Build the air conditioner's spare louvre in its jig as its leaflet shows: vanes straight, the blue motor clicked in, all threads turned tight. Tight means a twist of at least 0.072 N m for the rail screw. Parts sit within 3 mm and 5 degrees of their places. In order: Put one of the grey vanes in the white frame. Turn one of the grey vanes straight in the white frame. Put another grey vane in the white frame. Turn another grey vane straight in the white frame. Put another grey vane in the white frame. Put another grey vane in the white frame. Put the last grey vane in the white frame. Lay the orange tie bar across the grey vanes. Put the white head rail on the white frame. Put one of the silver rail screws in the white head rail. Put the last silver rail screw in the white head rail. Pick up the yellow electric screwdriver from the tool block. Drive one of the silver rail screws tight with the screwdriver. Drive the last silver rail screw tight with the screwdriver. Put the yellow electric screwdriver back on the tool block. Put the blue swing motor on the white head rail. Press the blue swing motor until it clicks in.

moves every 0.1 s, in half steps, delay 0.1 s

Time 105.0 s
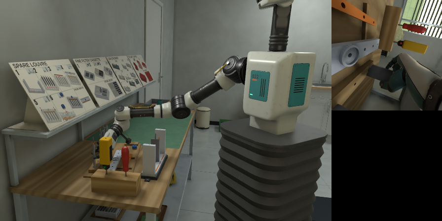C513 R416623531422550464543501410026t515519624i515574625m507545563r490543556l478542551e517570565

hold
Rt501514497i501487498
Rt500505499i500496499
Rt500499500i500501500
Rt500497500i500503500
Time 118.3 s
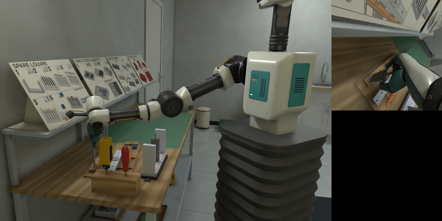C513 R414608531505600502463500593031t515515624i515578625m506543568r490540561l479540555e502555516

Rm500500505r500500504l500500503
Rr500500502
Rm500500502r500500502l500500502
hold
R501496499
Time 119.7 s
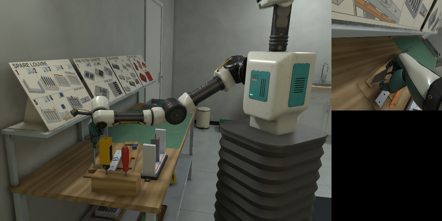C513 R414607531495600498461500592031t515515624i515578625m506543574r490540566l479539560e506564519

hold
R501496499
hold
hold
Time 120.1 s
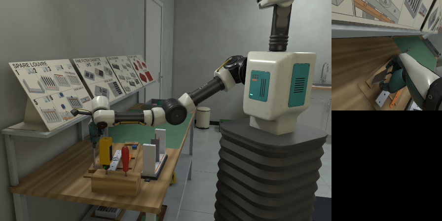C513 R414608531495600498461500592031t515515624i515578625m506543574r490540566l479539560e507565520

hold
Rt500505500i500495500
hold
Ri500495500
Rt500502500i500497500
Rt501508499i501491499m500500498r500500498l500501498
Rt501515498i501485497m500500497r500500497l500500497
Rt502518497i502483496m500500497
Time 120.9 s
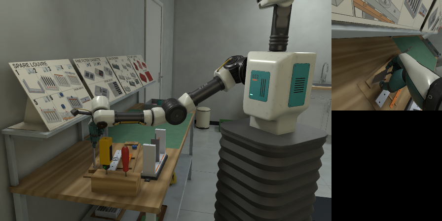C513 R414608531495600498461500592026t515518624i515575626m506543573r490540565l479539559e507565520

Rt502519497i502482496m500500497r500500497l501500497
Rt501519496m500500497r500500497
Rm500500497l501501498
Rm500500497r500500497l500500498
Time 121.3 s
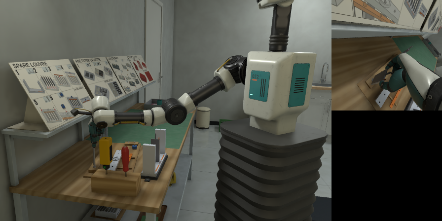C513 R414608531495600498461500592025t515518624i515574625m506543569r490540561l479539555e507565520

hold
R504482499m500500497r500500497l500500498
R504464499
R520452500500492500500
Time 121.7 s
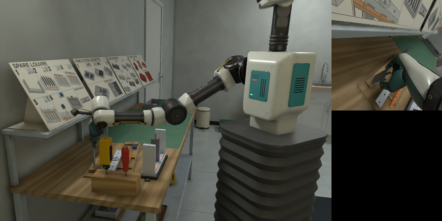C513 R414607531495600498461500592025t515519624i515574625m506543566r491540559l479539553e507565520

R540452504500484500500m500501498r499501498l500501499
R564464506501476499500
R575472506501470499500
R583482506501466499500m500501499r500502499l500501499
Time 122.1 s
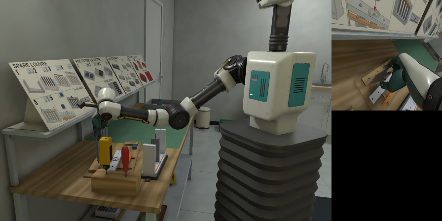C513 R420599531495600498453499588025t515519624i515574625m506544564r490541557l479540552e512572525

R589486506500462500500
R595492507501462499500
R597496507501460499500
R599496505501460499500
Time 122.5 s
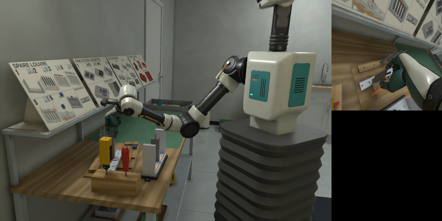C513 R438596533496600498433499574026t515519624i515574625m506545563r490543556l478541551e525586537

R599496505500462497500
R599496502500462497500
R598498498501460499500
R596498491500460500500
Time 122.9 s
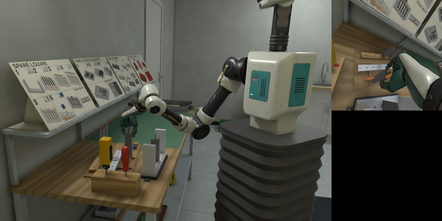C513 R460596534497600498413498550026t515519624i515574625m506545563r490543556l478541551e543592558

R592496484499462499500
R581494478496466498500
R570494472494470497500
R550504474496478498500
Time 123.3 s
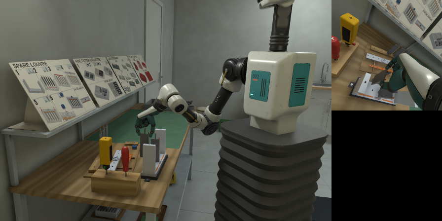C513 R477595531497600496404498527026t515519624i515574625m506545563r490543556l478541551e555590571

R524520482
R507528490499496499500
R500524494
R499514496
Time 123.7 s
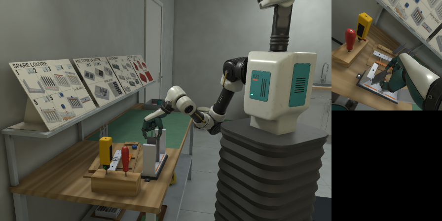C513 R482599529499600495402500519026t515519624i515574625m506545563r490543556l478541551e561592571

hold
hold
hold
hold
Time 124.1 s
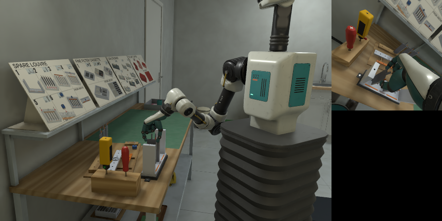C513 R482601529499600494402500519026t515519624i515574625m506545563r490543556l478541551e561592571

hold
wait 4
R500500494
R499500493
hold
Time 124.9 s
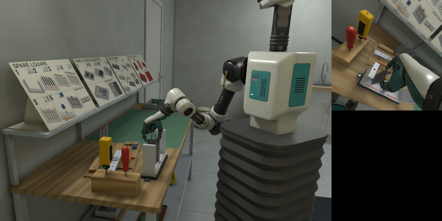C513 R482601529499600494402500519026t515519624i515574625m506545563r490543556l478541551e561593570

hold
R500498497
hold
hold
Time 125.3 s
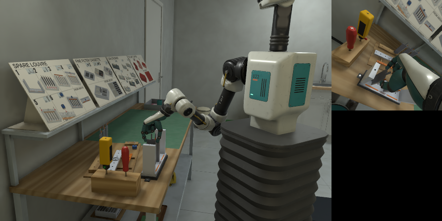C513 R482601528499600494402500519026t515519624i515574625m506545563r490543556l478541551e561593570

R502504496
R502508496
R500510497
R500506497
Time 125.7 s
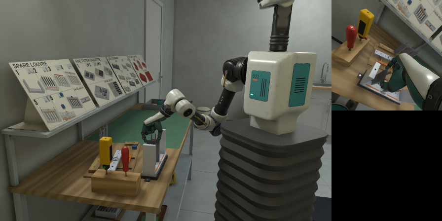C513 R482603528499600494402500519026t515519624i515574625m506545563r490543556l478541551e563593569

hold
R499500496
R499500496
R500502497
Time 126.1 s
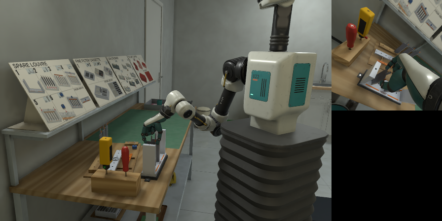C513 R482603529499600494402500519026t515519624i515574625m506545563r490543556l478541551e563593569

R502504496
R502504496
hold
R500500497
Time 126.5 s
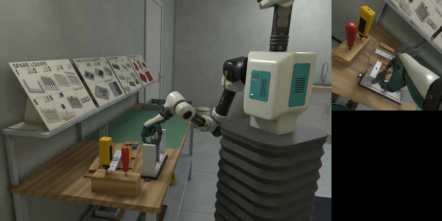C513 R482605528499600494402500519026t515519624i515574625m506545563r490543556l478541551e564594569

hold
hold
hold
R500506494
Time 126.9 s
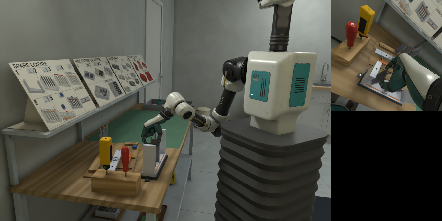C513 R482605529499600494402500519026t515519624i515574625m506545563r490543556l478541551e564594569

R500514494501502499500
R500512494
hold
R500498497
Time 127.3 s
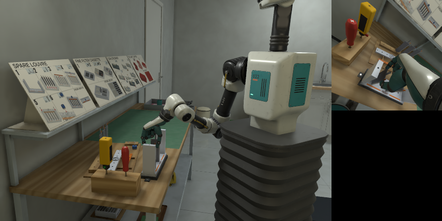C513 R481607528499600495402500520026t515519624i515574625m506545563r490543556l478541551e565595566

hold
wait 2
Rt501514498i501487498
Rt500505499i500495499
Rt500499500i500501500
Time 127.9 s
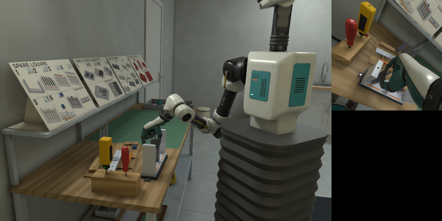C513 R481607528499600495402500520026t515519624i515574626m506545563r490543556l478541551e565595566

Rt500497500i500503500
Rt500495500i500504500
hold
Rt500498500m500499502r500499502l500499501
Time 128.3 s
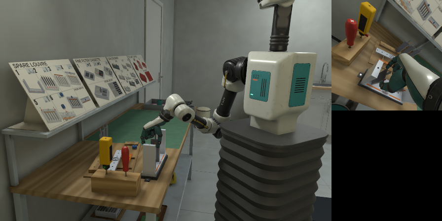C513 R481607528499600495402500520033t515514624i515578625m506545563r490543556l478541551e565595566

Ri500501500m500499506r500499504l500499503
Rm500498507
Rm500499507r500499506l501499505
Rm500500506
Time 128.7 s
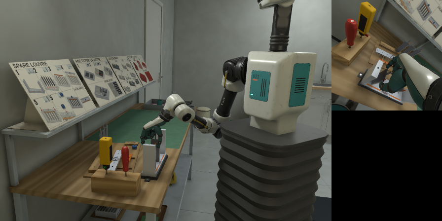C513 R481607528499600495402500520033t515513624i515579625m506543569r490542560l478540554e565595566

Rr500499505l500500503
Rr500500502l500500502
Rm500500501r500500502l500500502
R500484497t500512500i500488500l501499502
R500458497
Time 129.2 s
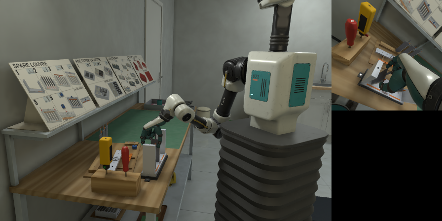C513 R482607528499600495402501520033t515514624i515579625m506544574r490541565l478540558e565595567

R484436498499502501500t500512500i500488500
R459430500496504504500t501505499i501493499
R429436504491508505500t502516496i503482495m500500497r500500498l500501498
R406446509487510507500t502526492i504472491r500500497l500500497
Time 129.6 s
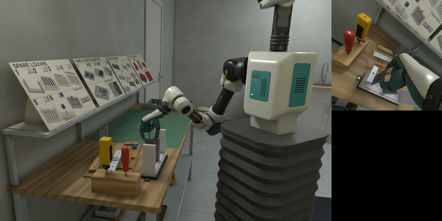C513 R476595529497600493402499522026t515518625i515574626m506543574r490541566l479539559e550588574

R395452514483510508500t503529492i504472491m500500497l501500497
R392452520480510508500t503531491i504472491m500500497r500500497l501500498
R393452524479512509500m500500497r500500497l501501498
R397452529476512509500m500500497l500500498
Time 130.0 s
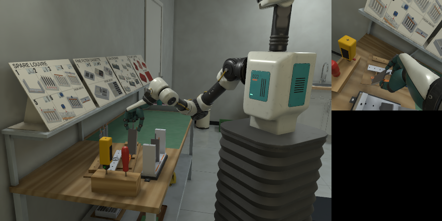C513 R457587532493598483404498528025t515518624i516573625m506543570r490540563l479539556e538574584

R397452534474510511500i503471491m500500497r500500497l500500498
R400452540474510511500
R401452544473510512500t503530492m500500497r500501497l500501498
R404452550470510512500
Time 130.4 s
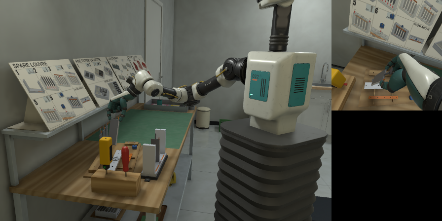C513 R434577540484593466407498537025t515519624i517573626m506544566r490540559l479540554e528557591

R408450557469508513500
R412450562467508515500m500501498r499501498l500501499
R416448566467510518500
R422448569466510519500
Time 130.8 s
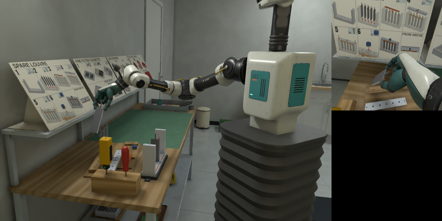C513 R415567551474581447410499543025t515519624i517573626m506544564r490542557l479541552e524551591

R429448570464510520500
R437450571464510520500
R447452572466510519500t502522493i502481493r500501499l500501499
R459452573466512519500t501511497i501491497m500501500
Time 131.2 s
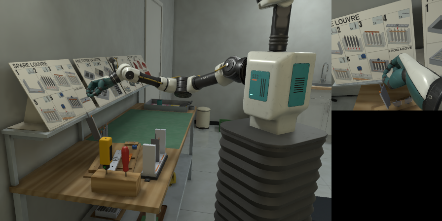C513 R401557564463564433412499548000t517540620i519551620m506544563r490542556l478541552e521548590

R470454570467512520500t499491504i497510505m500499511r500498509l501498508
R485468545480508514500t499487504i498515505m500499510l501497508
R498486516
Ri498507502
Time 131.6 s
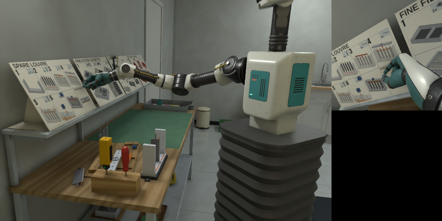C513 R394548577451544424416499554005t516533623i517561625m506543572r490540564l479539558e518545589

R504496496500500500500i499502500m500500502r500500501l500500501
Ri499500500r500500501
hold
Ri499500500
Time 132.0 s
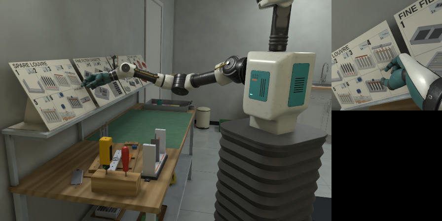C513 R394548577451543424416500554011t515528624i516565625m506543574r490540566l479539559e518544589

hold
R503486497t499492500i499508500
R497460494t500486500i500514500
R496440493t500487500i500513500
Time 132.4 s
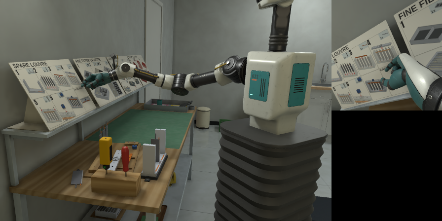C513 R394547577451544424416500554017t515524624i515569626m506544574r490540566l478539559e517544588

R504446496t500492500
R511466500
R513484502
R508492500
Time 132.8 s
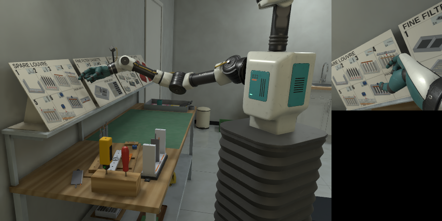C513 R393538577451544424416500554032t515514624i515579626m506544574r490540566l479539559e516542587

hold
hold
hold
hold
hold
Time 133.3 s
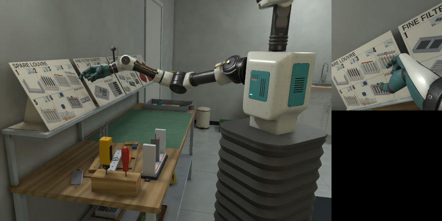C513 R394538577451544424416500554033t515514624i515580626m506544574r490540566l479539559e516542588

R507496499
hold
R507496499
hold
hold
